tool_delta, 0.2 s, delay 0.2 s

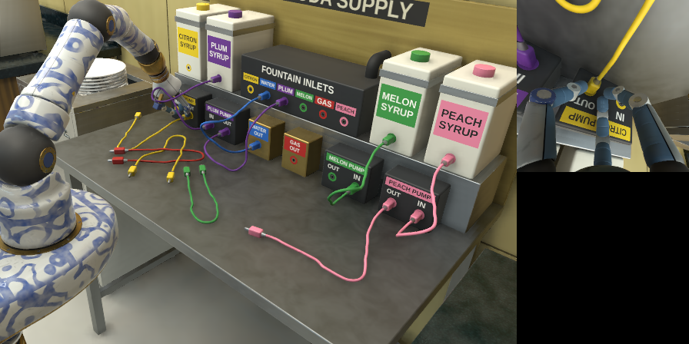R -232 581 1429, 30 87 40, -75 -5 66, 19, tips 0 -34 146, 9 5 147, -8 4 147. Base. Camera 648, 2 49 87, 100 -4 0

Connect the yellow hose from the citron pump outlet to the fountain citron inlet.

R519564480498501497501t500499500i500501499m500501499 B500500500
